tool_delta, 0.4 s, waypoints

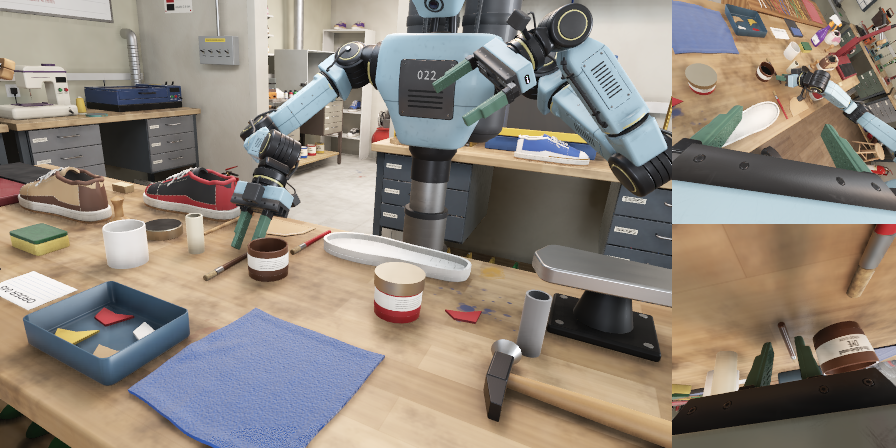R -165 334 809, -26 79 -55, 90 -1 -44, 30. L 212 50 819, -81 59 1, -28 -39 87, 110. Camera 359, 1 33 94, 100 -3 0

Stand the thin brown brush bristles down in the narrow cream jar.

R508500511500500500500 L500500500
